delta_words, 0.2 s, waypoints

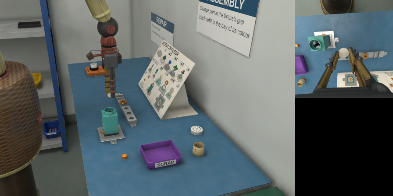R -150 516 1097, 1 100 1, -28 -1 96, 35. Base. Camera 670, 0 45 89, 100 -1 0

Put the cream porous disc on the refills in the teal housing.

R right 1 up 7 near 62 tipnear 1 close 2 B500500500
